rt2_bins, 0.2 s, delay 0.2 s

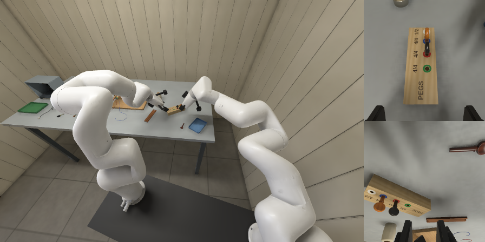R 626 218 134, 8 52 -85, -99 15 0, 28. L 629 373 93, 42 -45 -79, -73 -68 0, 83. Camera -26 24 706, 65 20 -73, 30 -95 0

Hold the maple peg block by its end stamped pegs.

0 129 129 124 128 128 128 174 137 122 109 128 128 128 18
